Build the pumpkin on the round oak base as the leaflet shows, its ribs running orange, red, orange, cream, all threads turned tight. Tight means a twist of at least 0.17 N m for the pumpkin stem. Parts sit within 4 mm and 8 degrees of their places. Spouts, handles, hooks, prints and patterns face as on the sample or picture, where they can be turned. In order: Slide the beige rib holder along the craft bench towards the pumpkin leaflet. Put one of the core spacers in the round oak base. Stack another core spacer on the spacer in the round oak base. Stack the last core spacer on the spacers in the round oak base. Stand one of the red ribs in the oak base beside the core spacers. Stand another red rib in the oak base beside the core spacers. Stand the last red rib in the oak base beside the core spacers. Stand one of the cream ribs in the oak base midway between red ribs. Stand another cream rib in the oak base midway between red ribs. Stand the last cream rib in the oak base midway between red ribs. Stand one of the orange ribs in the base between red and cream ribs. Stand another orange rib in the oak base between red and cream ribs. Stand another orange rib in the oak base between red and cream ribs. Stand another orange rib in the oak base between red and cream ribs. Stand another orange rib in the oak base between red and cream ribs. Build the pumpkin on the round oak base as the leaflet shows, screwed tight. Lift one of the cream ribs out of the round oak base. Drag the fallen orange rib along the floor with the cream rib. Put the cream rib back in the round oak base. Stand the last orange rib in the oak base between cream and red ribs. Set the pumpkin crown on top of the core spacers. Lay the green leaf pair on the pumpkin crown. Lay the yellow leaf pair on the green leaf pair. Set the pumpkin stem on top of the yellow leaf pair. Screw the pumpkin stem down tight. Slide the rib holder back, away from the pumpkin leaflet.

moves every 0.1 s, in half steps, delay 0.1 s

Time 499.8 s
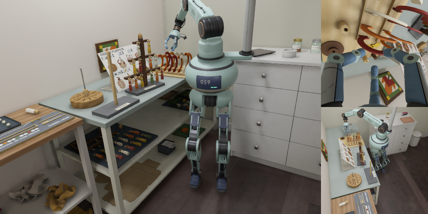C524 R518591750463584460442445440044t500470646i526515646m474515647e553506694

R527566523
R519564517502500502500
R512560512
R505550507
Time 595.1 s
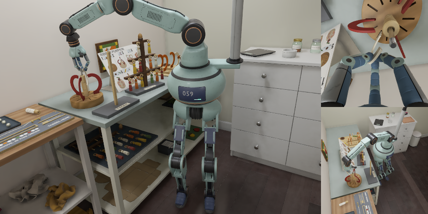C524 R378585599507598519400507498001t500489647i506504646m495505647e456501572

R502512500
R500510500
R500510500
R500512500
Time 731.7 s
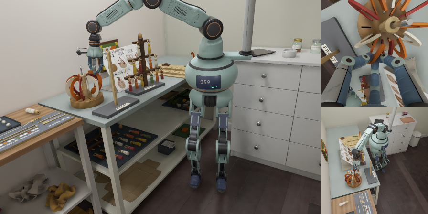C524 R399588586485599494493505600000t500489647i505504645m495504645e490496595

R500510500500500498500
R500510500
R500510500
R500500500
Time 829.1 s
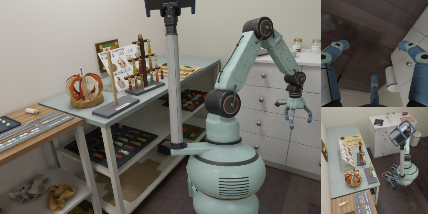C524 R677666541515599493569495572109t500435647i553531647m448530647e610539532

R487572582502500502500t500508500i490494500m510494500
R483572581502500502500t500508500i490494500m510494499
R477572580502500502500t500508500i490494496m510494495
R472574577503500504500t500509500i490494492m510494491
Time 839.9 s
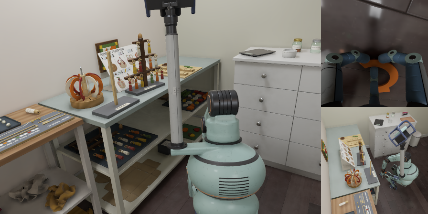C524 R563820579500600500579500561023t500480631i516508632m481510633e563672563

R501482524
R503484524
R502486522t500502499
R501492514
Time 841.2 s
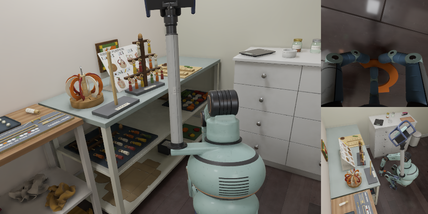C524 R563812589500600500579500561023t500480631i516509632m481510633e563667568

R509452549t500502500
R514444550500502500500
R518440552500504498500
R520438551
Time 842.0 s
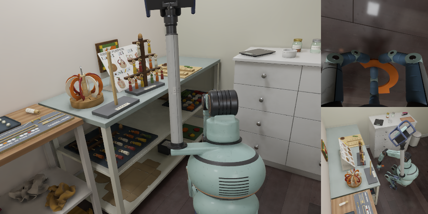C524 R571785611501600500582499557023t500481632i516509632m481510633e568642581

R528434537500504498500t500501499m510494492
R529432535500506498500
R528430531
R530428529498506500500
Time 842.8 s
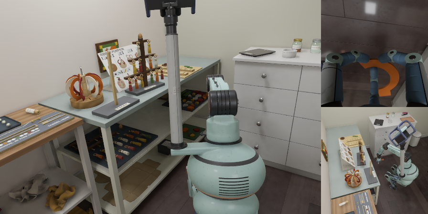C524 R584755623502600500586498551023t500480632i516508632m482510632e575615585

R532424516498506500500
R531424512500506500500
R528426509500506498500
R530426507
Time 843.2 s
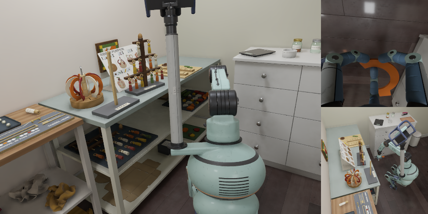C524 R590740625502600500588499548023t500480632i516508632m482510632e578604585

R531424504498504500500
R529424503498506500500
R526422499500506500500
R526422497500506500500
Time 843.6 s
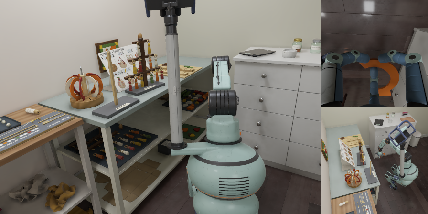C524 R596723626502600499590498544023t500480632i516508632m482510632e581590582

R525422493498506500500
R524424489498506500500
R524422487500506500500
R522424486500504500500
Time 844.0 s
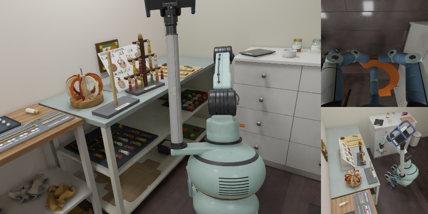C524 R601706624502600499591499540023t500480632i516508632m482510632e583576577

R519422482498504500500
R519424480498506500500
R516424479500506500500
R516424475500506500500
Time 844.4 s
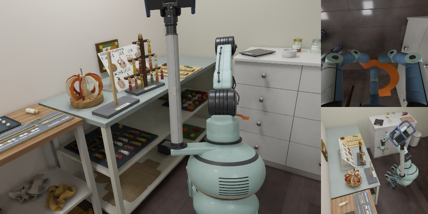C524 R606690620502600499593499537023t500480632i516508632m482510632e583562570

R513424471
R512426469498504502500
R510426468498506502500
R507428464500506500500
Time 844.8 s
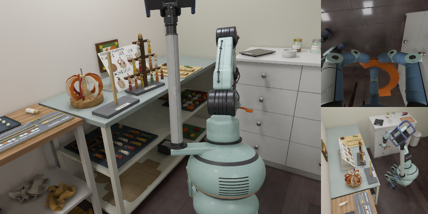C524 R608673613501600500594499534023t500480632i516508632m482510632e583549561

R505430460500506500500
R503434461
R501436461498504502500
R499444464500504502500
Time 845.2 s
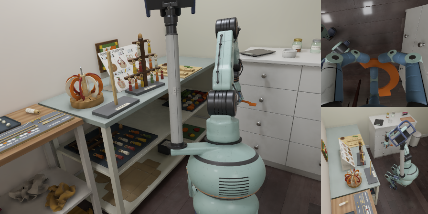C524 R609658605501600500595499530023t500480632i516508632m482510632e580538550

R498452466500504500500
R498460470m510495494
R497468476498502500500
R499478482
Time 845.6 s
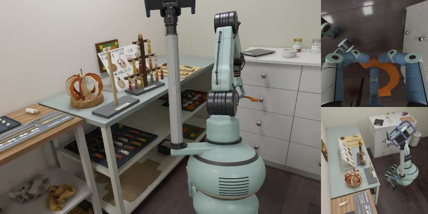C524 R609648598500600501596500528023t500480632i516508632m482510632e576531540

R498486488
R499492494
hold
R500500500
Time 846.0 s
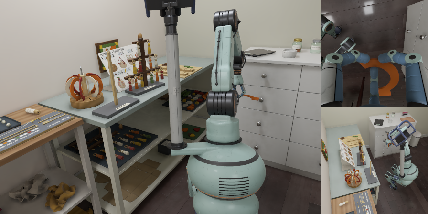C524 R608645595500600500596500527023t500480632i516508632m482510632e575529537

hold
hold
R500496500
R500488500e499490496
R500478498e501480496
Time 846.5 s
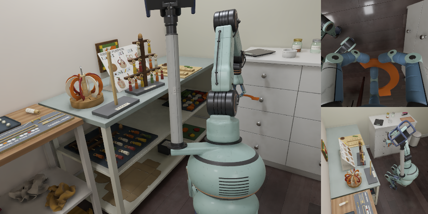C524 R608645595500600500596500527023t500480632i516508632m482510632e575528537

R500470498e501472496
R500462500e501466494
R500454500e500462492
R500446500e500458488
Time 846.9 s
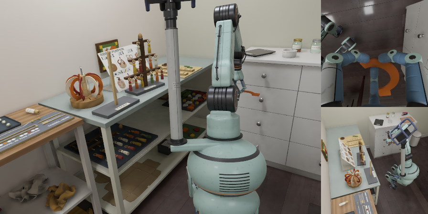C524 R608636595500600500596500527023t500480632i516508632m482510632e575521535

R500450500502500502500e502458489
R500458500e503460495
R500462500e504460497
R500460500e504460499
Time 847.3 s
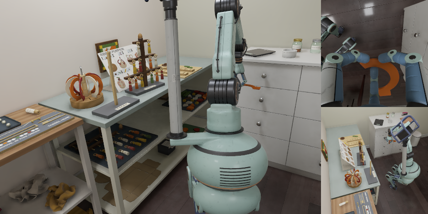C524 R608626595499600501596500527023t500480632i516508632m482510632e575514534

R500462500e504460499
R500460502e504460499
R500460502e504460499
R500464500e504462501
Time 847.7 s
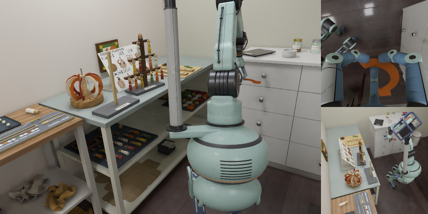C524 R608618595499600501596500528023t500480632i516508632m482510632e576505533

R500460500e502460500
R500460502e502460500
R500458502e502460500
R500460500e502460500
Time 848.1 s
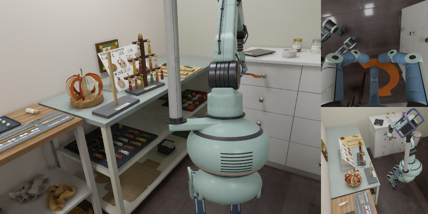C524 R608609595499600501596500527023t500480632i516508632m482510632e577496533

R500460500e502460500
R500458502e500460500
R500460502e500460500
R500462500e500460500
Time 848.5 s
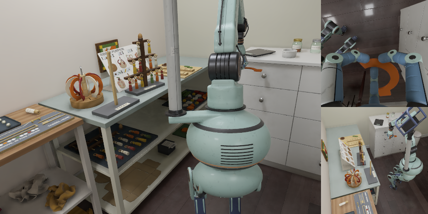C524 R608600596499600501596500527023t500480632i516508632m482510632e577488533

R500460500e500460500
R500458500e500460500
R500456502e500458500
R500458502e500458502
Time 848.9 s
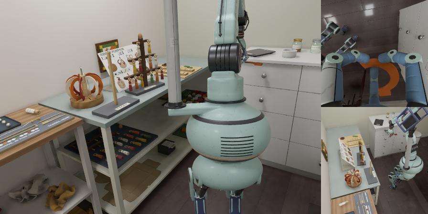C524 R608591596499600501596500527023t500480632i516508632m482510632e577479533

R500460500e500456502
R500460500e500456502
R500460500e501454504
R500464500e503454507
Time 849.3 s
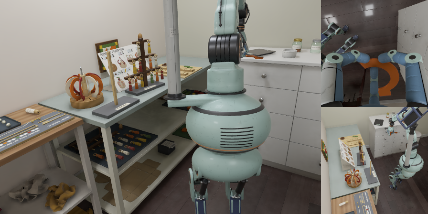C524 R608581596499600501596500527023t500480632i516508632m482510632e578467533

R500470500e506454511
R500482500e504466511
R500492498498500498500e503482506
hold
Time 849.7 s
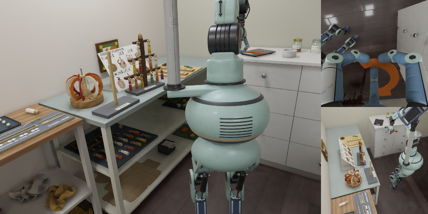C524 R608577596500600500596500527023t500480632i516508632m482510632e579460536

hold
hold
hold
hold
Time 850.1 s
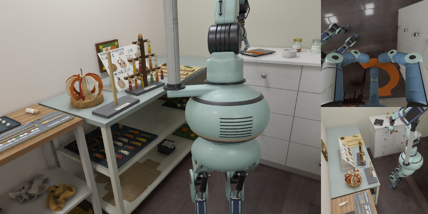C524 R608577595500600500596500527023t500480632i516508632m482510632e579460535

R508484498504504501500
R516466497510508500500
R528446497516510501500
R536430497523514502500
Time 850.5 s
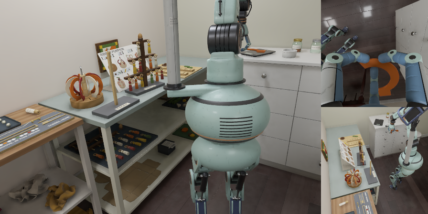C524 R612570595499600507597499523023t500480632i516508632m482510632e578457530

R544416498527518503500
R546408495529518503500
R546408495527518503500
R544412498527518505500
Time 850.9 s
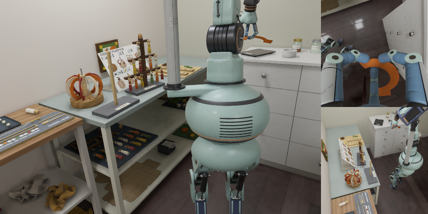C524 R621551595500596528600498509023t500480632i516508632m482510632e575451517

R540422498523516506500
R534434498519514504500
R524452499515510503500
R516468499511506502500
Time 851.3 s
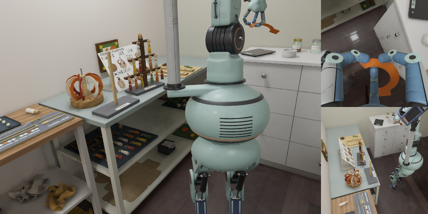C524 R628537595500591542600501499023t500480632i516508632m482510632e572450511

R508484500
R502494502502500500500
Rt500502499
R500500500
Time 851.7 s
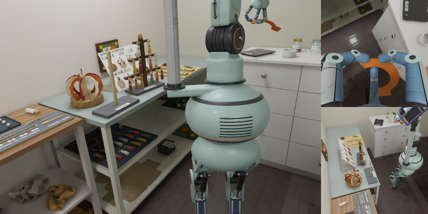C524 R629535595500590544600501498023t500480632i516508632m482510632e572449510

hold
B500500505
Ri493502497 B500500514
B500500524
B500500533
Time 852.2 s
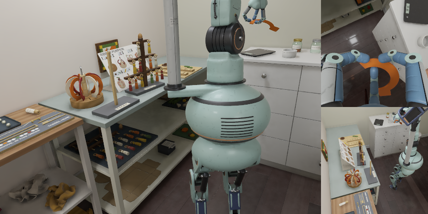C524 R627535597499590544600501501023t500480632i516508632m482510632e571449510

Rm510494493 B500500542
B500500550
B500500558
B500500565
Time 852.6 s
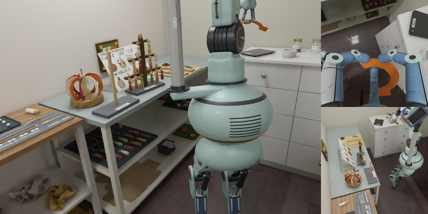C524 R610535605492590544599501516023t500480632i516508632m482510632e569449511

B500500571
B500500574
B500500579
B500500580
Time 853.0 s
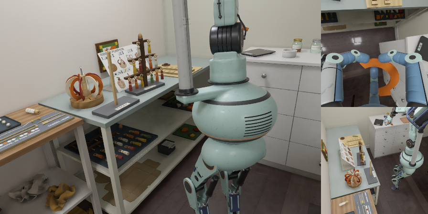C524 R584535613482590541593501538023t500480632i516508632m482510632e565449512

B500500581
B500500580
B500500578
R500500500500500502500 B500500576
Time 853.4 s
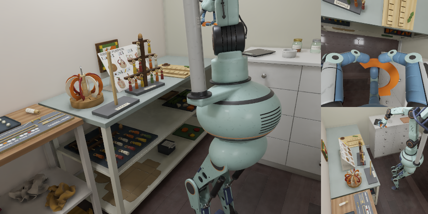C524 R556535615473590535581501559023t500480632i516508632m482510632e561449512

B500500573
B500500566
B500500561
B500500554
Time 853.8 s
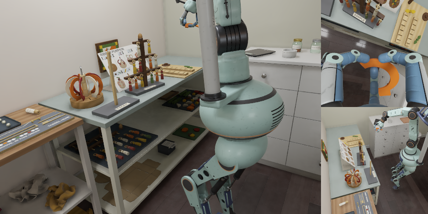C524 R531535611466589529567502574023t500480632i516508632m482510632e557449512

B500500546
B500500537
B500500529
B500500519
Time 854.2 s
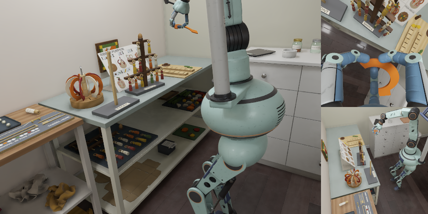C524 R519535606463589525558502581023t500480632i516508632m482510632e556449511

B500500509
B503498502
B509493500
B518487500
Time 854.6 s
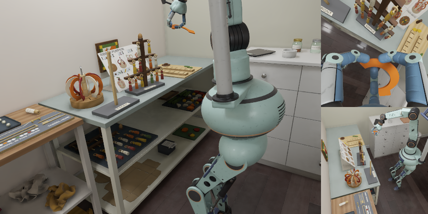C524 R515534606462589524556501583023t500480632i516508632m482510632e555449512

B527480500
B534475500
B539471500
B544468500
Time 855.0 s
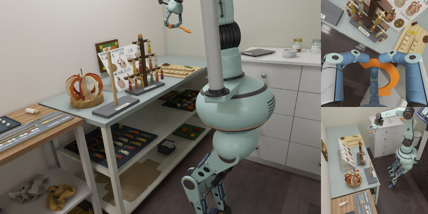C524 R510535621462589524556502583023t500480632i516508632m482510632e551449523

B547466500
B549465500
B547466501
B546466501
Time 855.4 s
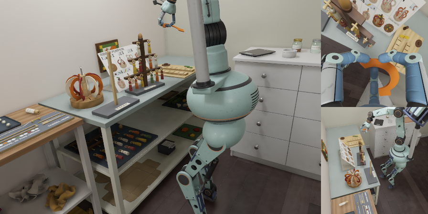C524 R502535645462589524556502583023t500480632i516508632m482510632e543449547

B542469500
B537473500
B531477500
B524483500
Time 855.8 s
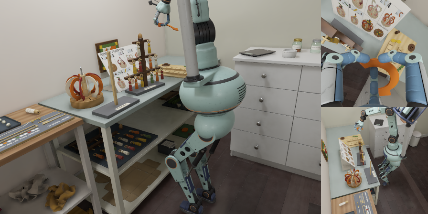C524 R494535667462589524556502583023t500480632i516508632m482510632e534449572

B515489500
B507495500
hold
hold
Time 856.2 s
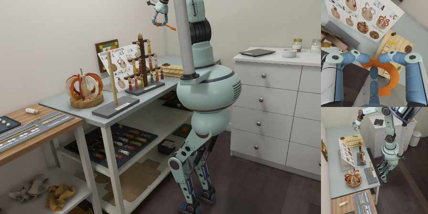C524 R492535672462589524556502583023t500480632i516508632m482510632e532449577

hold
hold
R503504507501502506500
R506508511502506512500
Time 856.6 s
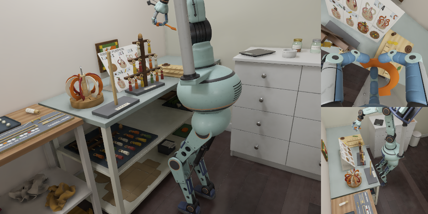C524 R493535672461589524556502583023t500480632i516508632m482510632e532449577

R512514520503512518500
R515518528505514524500
R519522533506516529500
R519524535506516531500
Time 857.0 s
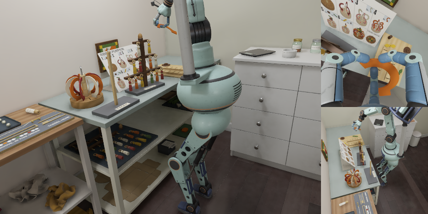C524 R495538677451582530562509578023t500480632i516508632m482510632e533450579

R521526535506516533500
R521526535504516534500
R519526537504516534500
R517528537505514536500
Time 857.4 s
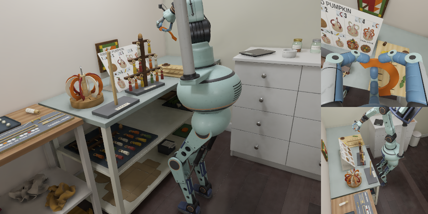C524 R499543685436566539567523571023t500480632i516508632m482510632e534452588

R517530535503514536500
R519532535503512536500
R519532537502510534500
R517536537503510536500
